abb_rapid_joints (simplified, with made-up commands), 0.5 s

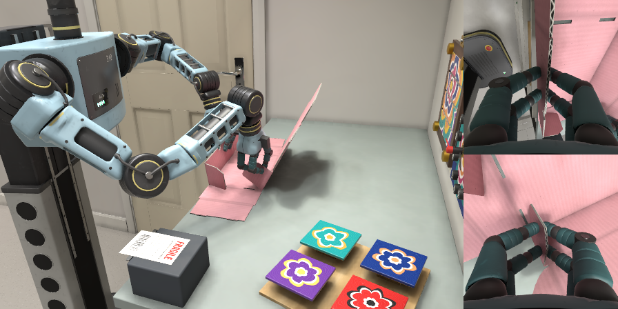R joints 41 -4 -43 82 -147 99 171, 486 68 65, 9 26 -96, 50 82 27, 0, tips 18 -8 126, 19 6 127, -19 8 127, -19 -4 123. L joints 56 89 -80 135 -109 52 36, 369 253 52, 25 -27 -93, 93 -19 31, 0, tips 19 8 129, 19 -5 129, -19 -4 128, -19 9 130. Torso joints 697. Base. Camera 549 -852 517, -13 91 -40, 99 12 -5
T_ROB_R: MoveAbsJ [41.2,-3.9,-42.7,82.3,-146.8,99.3,171.0], v10, fine, tool0;
T_ROB_R: g_MoveTo 0.0;
T_ROB_R: Set_thumb [18.1,-8.2,125.9];
T_ROB_R: Set_index [18.6,6.0,126.7];
T_ROB_R: Set_middle [-18.6,8.3,126.6];
T_ROB_R: Set_ring [-18.6,-4.2,123.3];
T_ROB_L: MoveAbsJ [55.9,88.9,-79.7,135.2,-108.9,52.5,35.9], v10, fine, tool0;
T_ROB_L: g_MoveTo 0.0;
T_ROB_L: Set_thumb [18.7,8.3,129.5];
T_ROB_L: Set_index [18.6,-5.4,129.0];
T_ROB_L: Set_middle [-18.6,-3.8,128.5];
T_ROB_L: Set_ring [-18.6,9.5,130.2];
Set_torso [697.0];
Set_base [0.0,0.0,0.0];

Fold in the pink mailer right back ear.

T_ROB_R: MoveAbsJ [55.0,-3.3,-53.2,69.1,-135.7,103.9,143.1], v150, fine, tool0;
T_ROB_R: Set_thumb [18.6,-9.2,126.6];
T_ROB_R: Set_index [18.6,6.4,127.0];
T_ROB_R: Set_middle [-18.6,9.7,126.8];
T_ROB_R: Set_ring [-18.6,-4.4,123.9];
T_ROB_L: MoveAbsJ [56.0,88.6,-79.7,135.2,-109.1,52.5,35.8], v10, fine, tool0;
T_ROB_L: g_MoveTo 0.5;
T_ROB_L: Set_thumb [18.6,-1.0,125.0];
T_ROB_L: Set_index [18.6,13.5,118.0];
T_ROB_L: Set_middle [-18.6,15.0,116.5];
T_ROB_L: Set_ring [-18.6,-11.7,119.1];
